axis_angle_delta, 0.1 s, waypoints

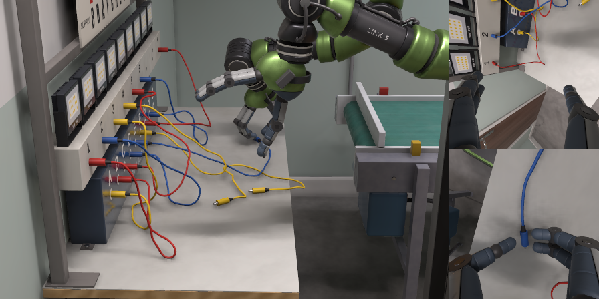R 355 -330 15, 7 -5 -100, 84 54 4, 22, tips 0 -20 129, 12 19 130, -12 20 130. L 389 252 260, 71 7 -70, -70 -7 -71, 126, tips 0 75 145, 12 -74 147, -12 -74 147. Base. Camera 336 1356 645, 6 -93 -37, -100 -6 -2

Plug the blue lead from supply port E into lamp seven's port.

right position: 0.0 0.0 -1.2; rotation: -0.19 -0.46 0.87 0.3; thumb: 0.0 0.0 0.0; index: 0.0 0.0 0.0; middle: 0.0 0.1 0.0
left position: 0.0 0.0 0.0; index: 0.0 0.0 0.0; middle: 0.0 0.0 0.0
base: 0.0 -0.1 0.0
